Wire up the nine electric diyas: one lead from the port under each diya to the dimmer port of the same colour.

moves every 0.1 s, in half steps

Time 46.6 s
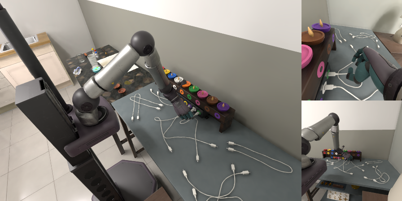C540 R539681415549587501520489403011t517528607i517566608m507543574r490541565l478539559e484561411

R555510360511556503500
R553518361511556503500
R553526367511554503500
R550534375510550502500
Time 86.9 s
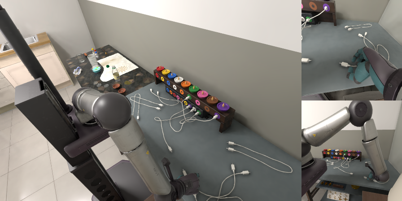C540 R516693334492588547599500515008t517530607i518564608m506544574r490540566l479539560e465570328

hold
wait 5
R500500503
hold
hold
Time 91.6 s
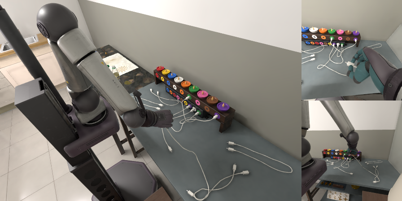C540 R496640380490588546598500520001t519535607i518558609m506545562r490543556l478542551e432523370

R561510602501534499500
R555514599501536499500
R541520590500536500500
R528526581500536500500e527502532
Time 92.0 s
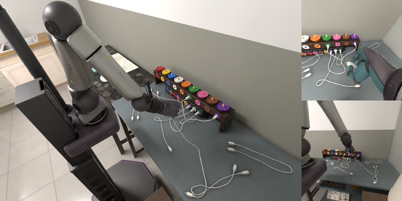C540 R506642396500588547600499501001t519535607i518558609m506545562r490543556l478542551e435523374

R515530574500536500500e534504550
R507532568500536500500e539506565
R501534562500536500500
R500536558500536500500
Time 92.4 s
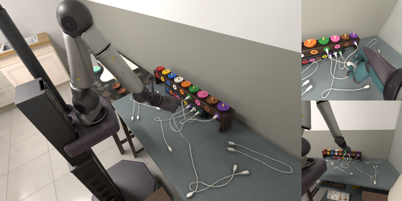C540 R509647409509588547598500481001t519535607i518558609m506545562r490543556l478542551e441524383

R501538559499538501500i506477481
R502542567499542501500
R502544575500546500500
R505548581497550497500
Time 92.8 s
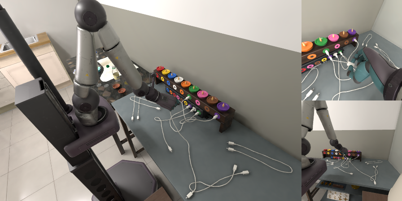C540 R510653418517588544593501463001t519535607i518558609m506545562r490543556l478542551e447527399

R509550588497552494500
R516558595493554490500
R524570604489556486500
R527586604486554483500
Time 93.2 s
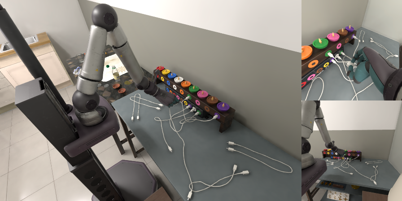C540 R514663434534588533576495436001t519535607i518558609m506545562r490543556l478542551e450537425

R529602597486550485500
R529610577488540490500
R534608553490530493500t501523484
R539594535
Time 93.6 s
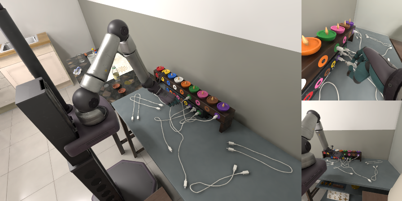C540 R520680448546587517558484420001t519535607i518558608m506545562r490543556l478542551e455557447

R542578521497510497500
R538556514
R528536509t502526481i506475481
R517520506
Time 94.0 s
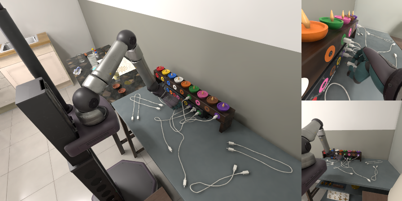C540 R526691451548587513554482418001t519535607i518558609m506545562r490543556l478542551e460570451

hold
hold
hold
hold
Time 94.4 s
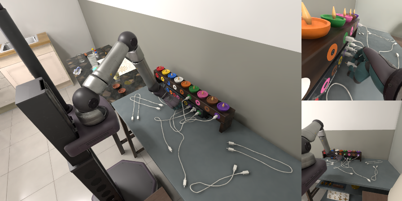C540 R527692452548587513555482418001t519535607i518558609m506545562r490543556l478542551e461571452

hold
hold
R500498494
hold
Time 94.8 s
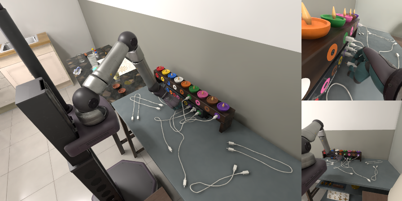C540 R527692452548587514555483418001t518535607i518558609m506545562r490543556l478542551e461571452

hold
hold
hold
hold
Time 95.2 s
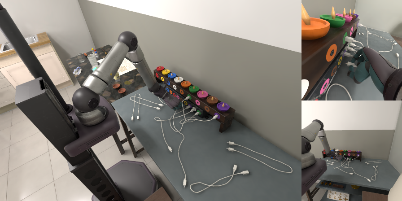C540 R527692451548587514555483418001t518535607i518558609m506545562r490543556l478542551e461571451

hold
hold
hold
Rt504525482i506475479
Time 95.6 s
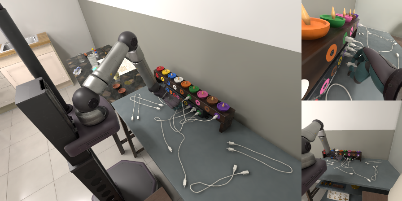C540 R527692451548587514555483418001t517535607i518558609m506545562r490543556l478542551e461571451

hold
hold
hold
R500498497
R507498502503506497500
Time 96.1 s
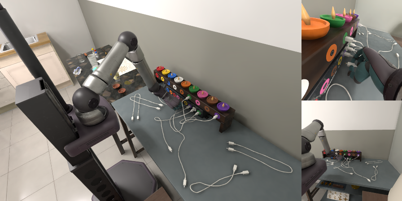C540 R527692451548587514554483418001t517535607i518558609m506545562r490543556l478542551e461571451

R514498506506512494500
R518498508
R517498509
R515498507
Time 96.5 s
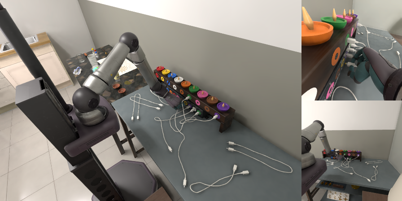C540 R530692453551585513550483415001t517535607i518558609m506545562r490543556l478542551e462572451

R513498507
R510500505499502499500
R508498503
R507498504500502500500
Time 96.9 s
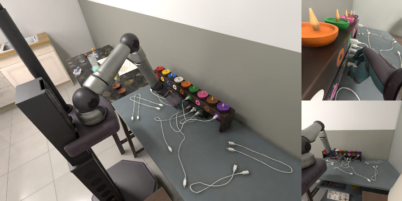C540 R531692454551585512549482415001t517535607i518558609m506545562r490543556l478542551e463573451

R507498504501502499500
hold
R504500502
hold
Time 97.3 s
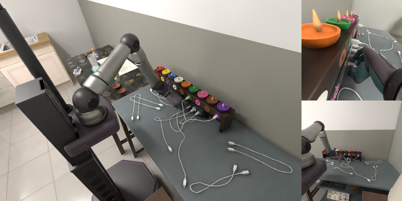C540 R532692455552585512548483414001t517535606i518558609m506545562r490543556l478542551e463574451

Rt505525483
hold
hold
hold
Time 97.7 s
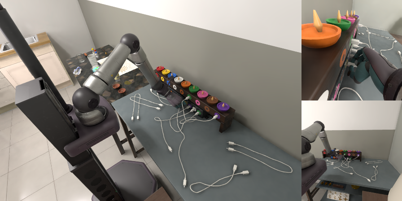C540 R532692455552585512548483414001t518535607i518558609m506545562r490543556l478542551e463574451

hold
R503500500500502500500
R508500503
R511500506
R513498507500502500500
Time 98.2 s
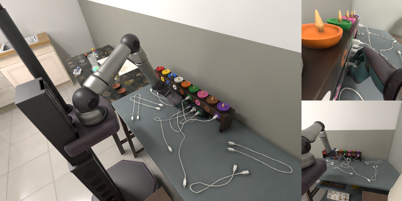C540 R533692455552585511548482414001t517535606i518558609m506545562r490543556l478542551e463574451

R511498506
R513500507
hold
hold
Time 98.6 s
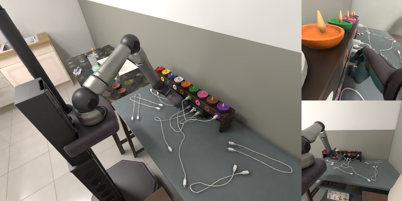C540 R533692456552585511546482413001t517535606i518558609m506545562r490543556l478542551e464575451

hold
R508500503
R506500500t505519489i505479486
R501500499t502507497i502492496
R500500497t500499500i500501500
R497500497t500497501i500503500
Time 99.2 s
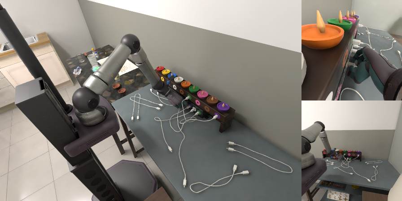C540 R533692456552585511547482413002t517535606i518559609m506545562r490543556l478542551e464574451

R496498496t500495500i499505500
hold
R494494494t500499499
R493492493t500501500i499503500
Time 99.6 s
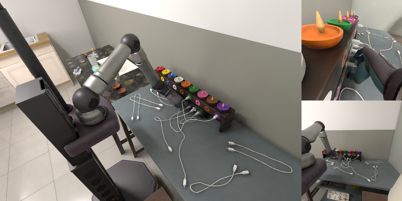C540 R533692455552585511547482413008t517531606i518563609m506545562r490543556l478542551e463574451

R490486490t500498500i499506500m500499503r500499502l500499501
R479472484i499503499m500499506r500496503l501498505
R467458471501498501500i500501499r500499505l500499503
R462438451501488501500m500500506r500499503l501498503
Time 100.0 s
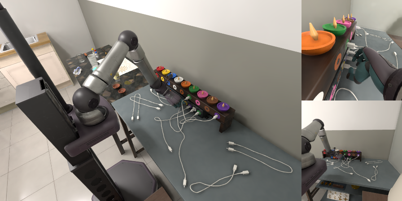C540 R529687453552585512548483414011t517529606i517566608m506544568r490541560l478540555e462569450

R465428428501478501500m500500506r500501505l501498503
R483428409501466504500i500499500m500500505e464416462
R501438400501458504500m500500503r500501503l500500502e476428457
R514452399501452507500r500500502l500500501e497442448
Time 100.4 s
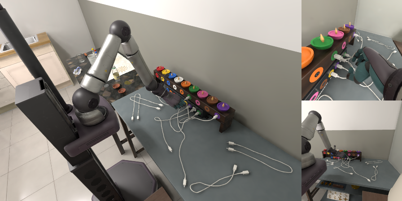C540 R527676439548585522564484424010t517529606i517565608m506544574r490541564l479539558e456556444

R520470399500452508500t501500501l500500501
R525482402500450508500l500500501
R528490405500448508500r500499501
R532494403501444507500l500501501
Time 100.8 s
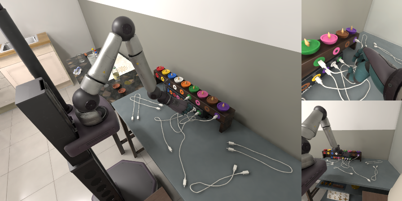C540 R531673424536587533582487445010t518529607i517565608m506544574r490541566l478539559e464549430

R532496400501442507500
R537498396500440506500
R537500396500438506500
R538502395498438504500e536508326
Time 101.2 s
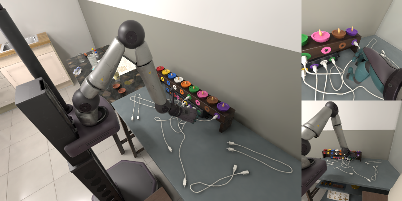C540 R536673410522588542595491470010t518529607i517565608m506544574r490540566l478539560e475547402

R538502395497438506500e524516337
R538504392496438504500e522528366
R540506391496438504500e528540413
R538512386494436503500e540558446
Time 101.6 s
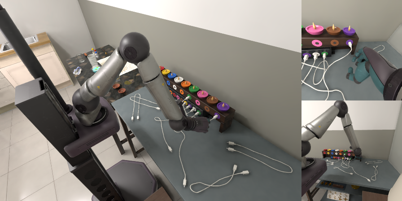C540 R542674393505589545600492504010t518529607i517565608m506544574r490540566l478539560e480551379

R543518377491430505500
R545522364490422507500
R545526358490418507500
R540528362490420507500
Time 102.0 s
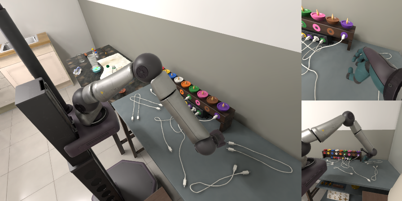C540 R550677372485591539590496544010t518529607i517565608m506544574r490540566l478539560e488566371

R533524386491434505500
R525518416494450503500
R514510451496470501500
hold
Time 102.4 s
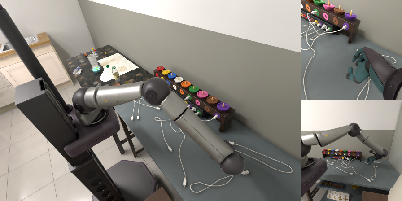C540 R554681355471592528570500571010t518529607i517565608m506544574r490540566l478539560e493584362

R500500492
hold
hold
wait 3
R496498504
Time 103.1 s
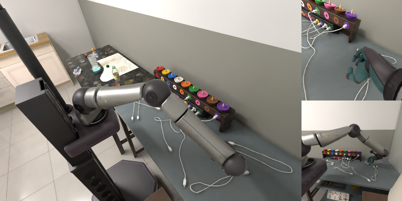C540 R555681355471592527570501572010t518529607i517565608m506544574r490540566l478539560e493586361

hold
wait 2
R499496501
hold
hold
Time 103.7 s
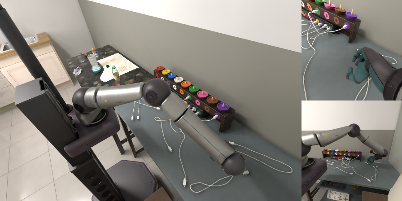C540 R554681355471592527570501572010t518529607i517565608m506544574r490540566l478539560e493585362

hold
B501500500
B502500500
B503499500
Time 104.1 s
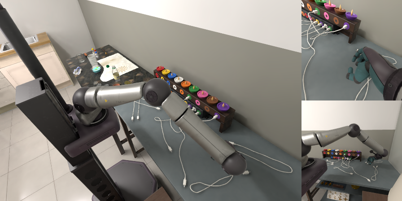C540 R555681355471592527570501572010t518529607i517565608m506544574r490540566l478539560e494585362

B504499500
B505499500
B506499500
B507499500
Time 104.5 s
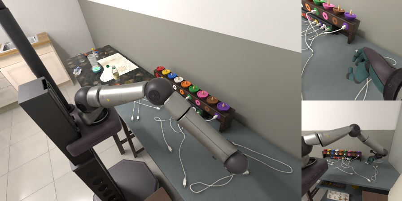C540 R557681356471592527570501572010t518529607i517565608m506544574r490540566l478539560e496585363

B508498500
B509498500
B509498500
B509498500
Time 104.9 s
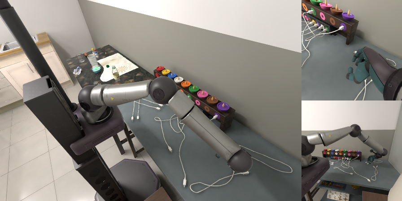C540 R560681357471592527570501572010t518529607i517565608m506544574r490540566l478539560e499586364

B510498500
B511498500
B511498500
B510498500
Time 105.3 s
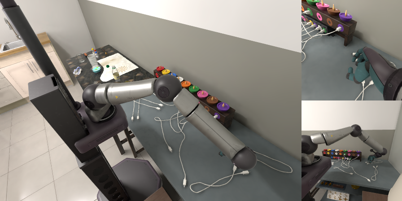C540 R565681360471592527570501572010t518529607i517565608m506544574r490540566l478539560e503585366

B510498500
B510498500
B510498500
B510498500
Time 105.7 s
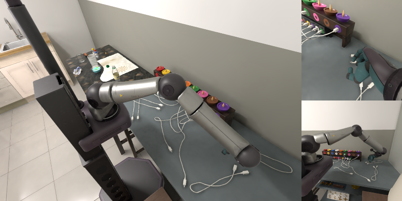C540 R569681361471592527570501572010t518529607i517565608m506544574r490540566l478539560e507585368

B509499500
B508499500
B508499500
B507498500
